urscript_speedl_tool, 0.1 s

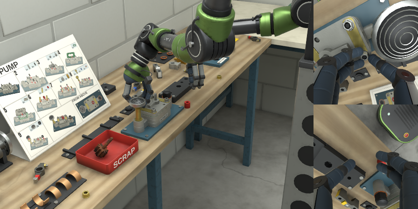R 119 699 1498, 0 100 0, 29 0 -96, 36, tips 0 -27 145, 12 26 147, -12 26 147. L -86 695 1331, 0 100 0, -88 0 -48, 7, tips 0 13 145, 12 -13 147, -12 -9 146. Base. Camera 1578, -2 47 88, 100 3 0

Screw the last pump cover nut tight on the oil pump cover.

speedl(in_tool([0.000, 0.000, 0.000, 0.00, 0.00, 0.00]), a=5) # right
rq_move(183) # right
set_thumb([0.000, 0.000, 0.000]) # right
set_index([0.000, 0.000, 0.000]) # right
set_middle([0.000, 0.000, 0.000]) # right
speedl(in_tool([-0.022, -0.056, -0.044, 0.00, 0.00, 0.00]), a=5) # left
rq_move(209) # left
set_thumb([0.000, 0.022, -0.001]) # left
set_index([0.000, 0.012, 0.004]) # left
set_middle([0.000, -0.026, 0.001]) # left
set_base([0.000, 0.000, 0.00])
